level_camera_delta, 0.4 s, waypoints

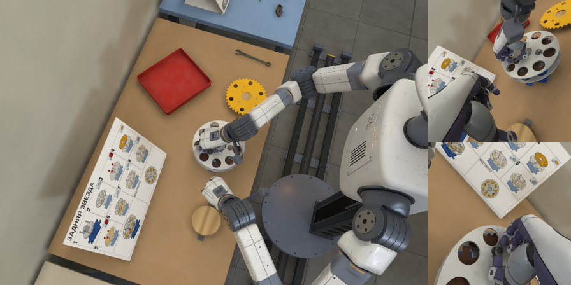R 29 1213 414, 0 100 0, -100 0 1, 9, tips 18 30 106, 18 64 108, 6 43 74, -10 40 66, -21 39 59. L 58 1124 234, 0 100 0, 53 0 -85, 48, tips 15 -4 124, 15 -90 126, 6 -44 74, -10 -40 66, -21 -39 60. Base. Camera 1321, 3 94 35, 100 -4 0

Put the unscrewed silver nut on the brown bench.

R502503499500541500500t499500500i500499500m500500500r500500501l500499500 L500500500500500500501t500500500i501500500m500500500l500500500 B500500500
